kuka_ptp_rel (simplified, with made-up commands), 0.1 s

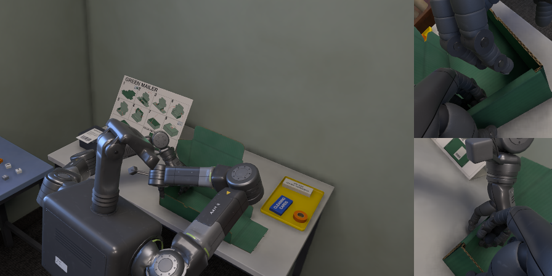R joints 118 5 -104 113 52 -69 98, 436 129 101, 17 8 -98, 89 41 19, 48, tips 15 15 125, 24 78 125, 7 78 125, -10 41 66, -21 39 59. L joints 70 39 -52 87 93 -81 -46, 533 151 29, 0 0 -100, -9 100 0, 27, tips 15 -26 124, 21 -68 125, 4 -68 125, -13 -68 121, -28 -66 109. Torso joints 190. Base. Camera -412 -587 1016, 72 47 -52, 60 -80 10

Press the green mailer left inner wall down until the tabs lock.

R: GRIP(48.4)
L: PTP_REL {A1 -0.05, A2 -0.14, A3 -0.04, A4 0.04, A5 -0.21, A6 0.21, A7 0.36}
L: GRIP(28.6)
L: SET_ring({ring_x 0.0, ring_y -0.9, ring_z 0.0})
